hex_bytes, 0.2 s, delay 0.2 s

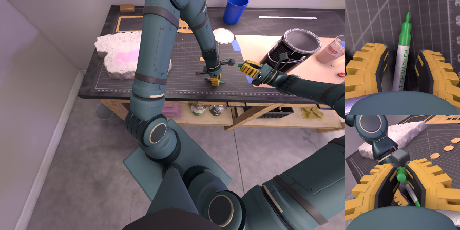R 344 424 416, -79 6 61, 60 24 76, 10. L 264 563 443, 45 88 -14, -30 0 -95, 35. Camera 580, 0 93 36, 100 0 0

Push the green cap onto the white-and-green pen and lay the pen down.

800800800800800800E7E800800800800800800B44
